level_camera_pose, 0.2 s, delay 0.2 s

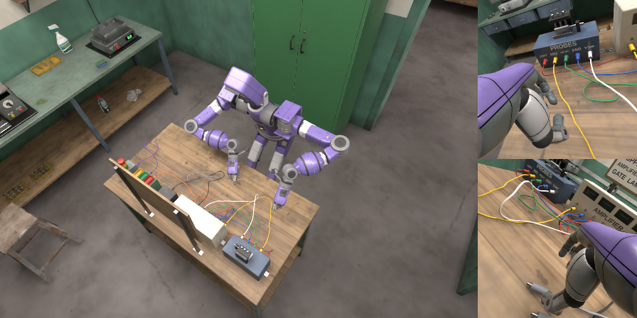R -136 1567 974, 8 98 -19, -22 -17 -96, 44, tips 15 6 120, 15 87 121, 6 44 74, -10 40 66. L 81 1484 749, -24 97 5, 21 0 98, 9, tips 17 -30 107, 18 -64 108, 6 -44 74, -10 -41 66. Base. Camera 2427, -6 81 58, 100 8 0
R466892493508598481478483404044t500500500i500500500m500500500r500500500 L520871437476597505521500598009t500500500i500500500m500500500r500500500 B500500500

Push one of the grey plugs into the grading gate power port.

R466897492508597479480481404044
